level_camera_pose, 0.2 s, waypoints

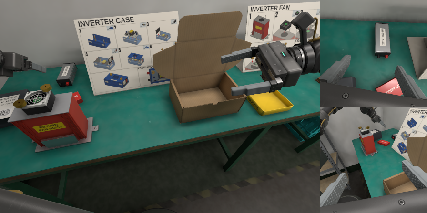R 176 235 316, -94 32 7, 5 -6 100, 110. L -482 337 478, -3 75 66, 100 4 0, 90. Base. Camera 490, 0 75 66, 100 0 0
R544559329406532507505494600110 L379584369497575566600504500090 B500500500

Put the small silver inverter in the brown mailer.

R544559329405532507505494600110 L383589378495573568600503504086
